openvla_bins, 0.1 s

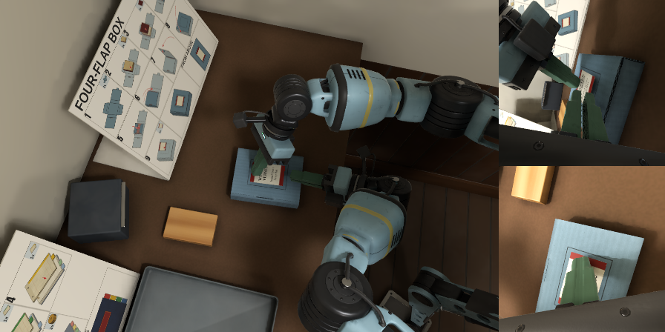R 18 8 962, -32 68 66, -33 -73 60, 0. L 106 23 949, -92 -20 35, 25 39 89, 4. Base. Camera 943, 3 -38 -93

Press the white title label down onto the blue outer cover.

129 127 126 128 128 128 1 127 137 118 126 141 123 66 128 128 128
